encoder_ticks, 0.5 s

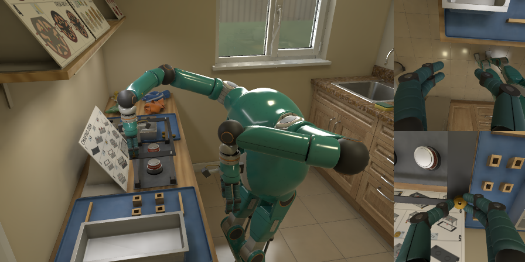R joints 118 44 -98 71 -64 83 144, 557 -110 185, 0 0 -100, 12 99 0, 15, tips 0 -17 144, 12 15 146, -12 15 146. L joints 86 98 -59 122 -72 94 -58, 360 342 200, 1 1 -100, -25 -97 -1, 57, tips 0 38 145, 12 -37 147, -12 -37 147. Torso joints 471. Base. Camera 722 940 775, -36 -83 -43, -91 41 -1
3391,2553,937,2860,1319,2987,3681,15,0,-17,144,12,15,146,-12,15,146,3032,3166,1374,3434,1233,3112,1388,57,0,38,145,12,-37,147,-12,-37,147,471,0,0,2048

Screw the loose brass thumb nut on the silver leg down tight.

3404,2552,912,2857,1341,2978,3929,0,0,7,132,12,-6,137,-12,-6,137,3031,3166,1374,3434,1233,3112,1388,58,0,38,145,12,-38,147,-12,-37,147,471,0,0,2048
